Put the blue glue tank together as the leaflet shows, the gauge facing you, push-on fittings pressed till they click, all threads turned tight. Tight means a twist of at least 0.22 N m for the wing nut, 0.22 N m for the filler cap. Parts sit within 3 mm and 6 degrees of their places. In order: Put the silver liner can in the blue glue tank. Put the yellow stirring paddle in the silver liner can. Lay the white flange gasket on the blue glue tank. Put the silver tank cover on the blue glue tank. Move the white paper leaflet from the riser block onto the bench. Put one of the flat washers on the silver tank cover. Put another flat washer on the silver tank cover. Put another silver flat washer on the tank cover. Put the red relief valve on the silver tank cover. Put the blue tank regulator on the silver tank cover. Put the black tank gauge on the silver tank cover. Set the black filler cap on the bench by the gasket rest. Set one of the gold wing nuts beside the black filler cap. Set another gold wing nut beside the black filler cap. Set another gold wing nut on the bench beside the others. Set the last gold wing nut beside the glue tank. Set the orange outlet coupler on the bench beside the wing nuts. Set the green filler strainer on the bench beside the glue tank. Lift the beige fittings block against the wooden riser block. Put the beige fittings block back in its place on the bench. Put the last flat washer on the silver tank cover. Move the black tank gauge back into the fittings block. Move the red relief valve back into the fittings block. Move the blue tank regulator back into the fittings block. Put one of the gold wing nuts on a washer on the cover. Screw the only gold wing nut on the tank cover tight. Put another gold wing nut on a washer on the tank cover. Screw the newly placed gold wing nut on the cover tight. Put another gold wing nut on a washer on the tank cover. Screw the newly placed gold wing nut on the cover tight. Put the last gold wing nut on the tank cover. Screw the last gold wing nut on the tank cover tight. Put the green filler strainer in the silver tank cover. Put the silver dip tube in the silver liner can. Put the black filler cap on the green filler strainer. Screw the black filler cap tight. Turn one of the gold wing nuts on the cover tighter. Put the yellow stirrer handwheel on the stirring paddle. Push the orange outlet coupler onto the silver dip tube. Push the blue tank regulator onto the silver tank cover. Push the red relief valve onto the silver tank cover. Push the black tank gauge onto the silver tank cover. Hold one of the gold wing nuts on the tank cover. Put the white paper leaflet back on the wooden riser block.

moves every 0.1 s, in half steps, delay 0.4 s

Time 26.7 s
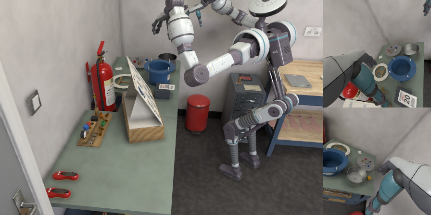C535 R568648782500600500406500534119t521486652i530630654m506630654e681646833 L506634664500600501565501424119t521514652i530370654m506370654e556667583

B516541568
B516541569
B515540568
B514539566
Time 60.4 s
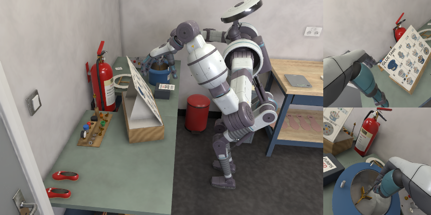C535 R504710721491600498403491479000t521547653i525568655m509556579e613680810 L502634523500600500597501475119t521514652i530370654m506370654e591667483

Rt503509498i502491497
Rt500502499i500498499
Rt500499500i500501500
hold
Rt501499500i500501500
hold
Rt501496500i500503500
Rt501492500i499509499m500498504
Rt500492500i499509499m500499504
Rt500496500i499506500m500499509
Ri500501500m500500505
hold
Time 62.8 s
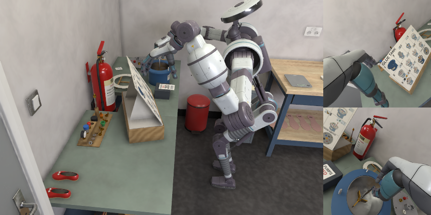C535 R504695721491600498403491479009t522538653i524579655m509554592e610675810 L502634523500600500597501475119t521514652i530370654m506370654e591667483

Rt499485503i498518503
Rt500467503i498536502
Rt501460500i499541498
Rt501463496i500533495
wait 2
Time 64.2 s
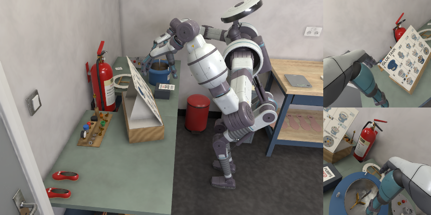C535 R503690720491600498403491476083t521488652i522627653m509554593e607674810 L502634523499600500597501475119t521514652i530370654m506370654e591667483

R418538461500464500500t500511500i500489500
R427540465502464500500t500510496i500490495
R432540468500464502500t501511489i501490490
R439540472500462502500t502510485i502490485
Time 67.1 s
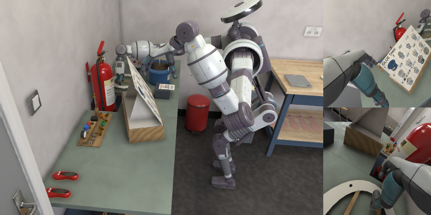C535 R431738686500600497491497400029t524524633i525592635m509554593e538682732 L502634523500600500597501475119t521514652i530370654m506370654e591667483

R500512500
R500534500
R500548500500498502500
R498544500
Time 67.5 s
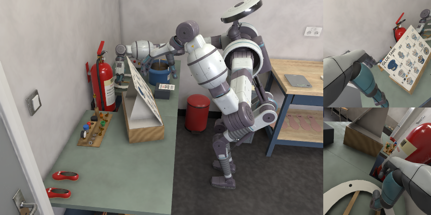C535 R431738686500600497491497400029t524524633i525592635m509554593e538681732 L502634523500600500597501475119t521514652i530370654m506370654e591667483

R498528500e499502494
hold
hold
R500500500
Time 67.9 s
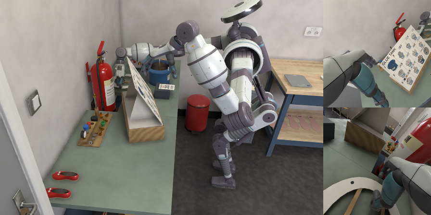C535 R431745686499600497492497400029t524524633i525592635m509554593e538684730 L502634523500600500597501475119t521514652i530370654m506370654e591667483

Rt500503500i500496500
Rt500504500i500495500
Rt500504500
Rt500504500i500495500
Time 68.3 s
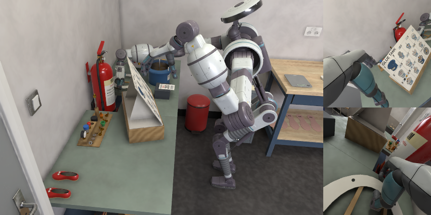C535 R431747686499600497492497400029t524524633i525592635m509554593e538684729 L502634523500600500597501475119t521514652i530370654m506370654e591667483

Ri501495500
Rt500503500i501495500
Ri501495500
Rt500498500i499500500
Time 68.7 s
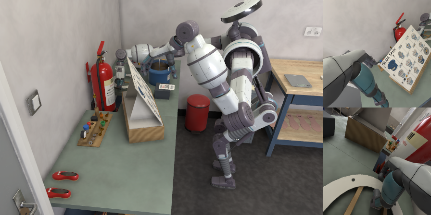C535 R431747686499600497492497400023t524528633i525588635m509554593e538684729 L502634523500600500597501475119t521514652i530370654m506370654e591667483

Rt500501500i500497499m500500499
Rt500502499m500500497
Rt500504499i500496499
Rm500500497
Ri501496499
hold
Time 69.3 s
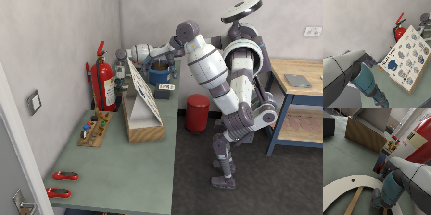C535 R431747686499600497492497400019t524530633i526583635m509554593e538684729 L502634523500600500597501475119t521514652i530370654m506370654e591667483

R500502500m500500499
R500498500
R500488500
R500476500
R500466500
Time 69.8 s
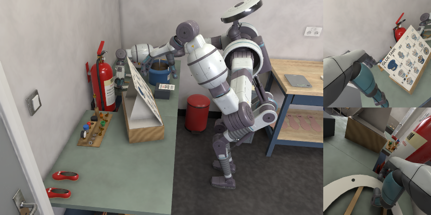C535 R431747686499600497492497400016t524532633i526582635m509554589e538684729 L502634523500600500597501475119t521514652i530370654m506370654e591667483

R500462502
R500460500
R500460500
R500462502
R501462504
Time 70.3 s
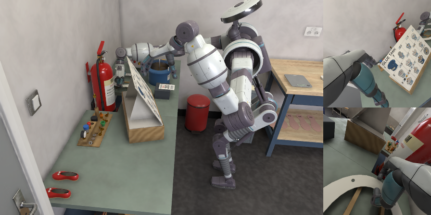C535 R431744686499600497492497400016t524532634i526582635m509554588e538683731 L502634523500600500597501475119t521514652i530370654m506370654e591667483

R503462505500500498500
R504462507
R504460509
R504460509
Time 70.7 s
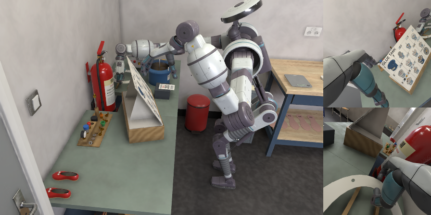C535 R431736686499600497492497400016t524532634i526582635m509554588e538680733 L502634523500600500597501475119t521514652i530370654m506370654e591667483

R507462511e505484521
R507462511500502500500e507484527
R505462513500508500500
R507462513500510500500
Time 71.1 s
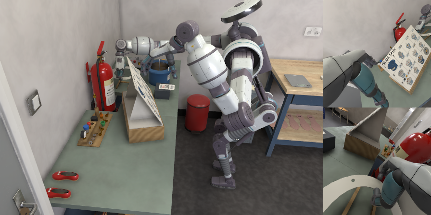C535 R431728687500600496491496400016t524532634i526582635m509554588e538678736 L502634523500600501597501475119t521514652i530370654m506370654e591667483

R507462513500510500500
R508460514500512500500
R508460514500514500500
R510462516500514500500
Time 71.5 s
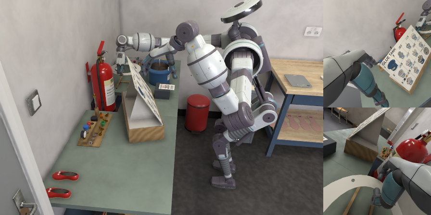C535 R433720690499600496489496401016t524532634i526582635m509554588e540675741 L502634523500600501597501475119t521514652i530370654m506370654e591667483

R510462516500514498500
R511462518500516498500
R511462518500518500500
R511462518500520500500e521486542
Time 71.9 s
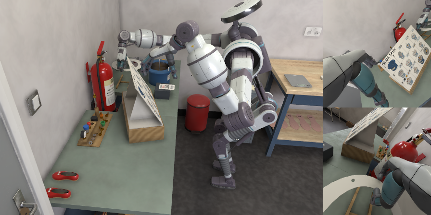C535 R434712692499600497481496402016t524532634i526582635m509554588e542674748 L502634523500600501597501475119t521514652i530370654m506370654e591667483

R511462518500522500500
R511460520500524500500
R513462519500526500500
R513460519500528500500
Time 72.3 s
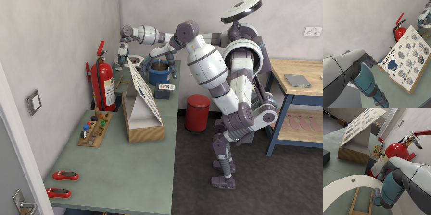C535 R436704696499600497470496405016t524532634i526582635m509554588e546673756 L502634523500600501597501475119t521514652i530370654m506370654e591667483

R516460521500530498500
R516460521500530498500
R518460520500532500500
R518462522500534500500
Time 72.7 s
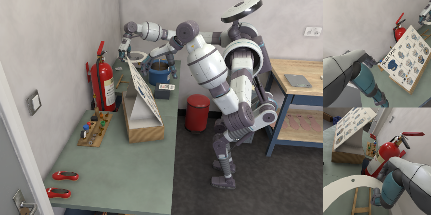C535 R439696700498600497454496411016t524532634i526582635m509554588e550671764 L502634523500600501597501475119t521514652i530370654m506370654e591667483

R520462522500536500500e529476542
R522462521502538500500
R525462525502538500500
R529462524500538498500
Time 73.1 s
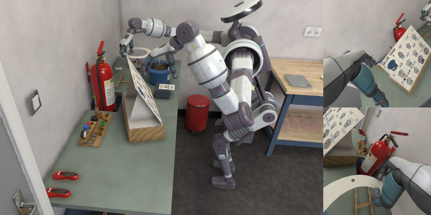C535 R442688704498600497436496424016t524532634i526582635m509554588e555668772 L502634523500600501597501475119t521514652i530370654m506370654e591667483

R533464523500538498500
R539466523500540498500
R545470523500540500500
R556480519502540500500
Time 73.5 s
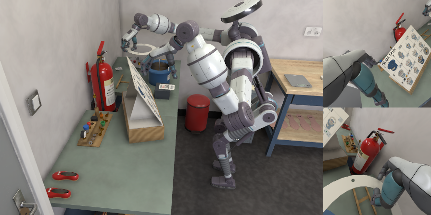C535 R446682708497600498420497441016t524532634i526582635m509554588e561663780 L502634523500600501597501475119t521514652i530370654m506370654e591667483

R565494512501538498500e538488536
R567512503500534498500e535494530
R561526495500530498500
R549536489501524498500
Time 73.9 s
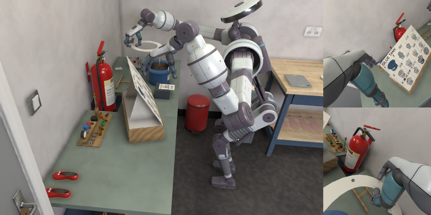C535 R454674713497600498405496469016t524532634i526582635m509554588e567660787 L502634523500600501597501475119t521514652i530370654m506370654e591667483

R538538488501520498500
R528538489500516498500
R522536488500512498500
R516534492500510498500
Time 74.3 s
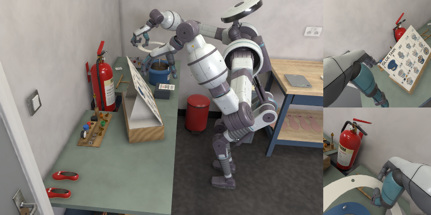C535 R467675715496600499400496493016t524532634i526582635m509554588e574659793 L502634523499600501597501475119t521514652i530370654m506370654e591667483

R511528495501508498500
R505520497
R501508498500502498500
hold
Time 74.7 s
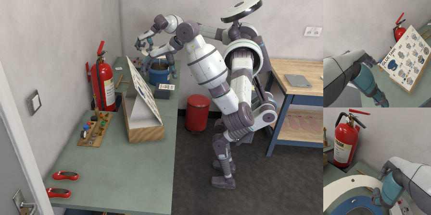C535 R474683713496600500400496506016t524532634i526582635m509554588e576663794 L502634523500600501597501475119t521514652i530370654m506370654e591667483

hold
R500500500
hold
R500502502
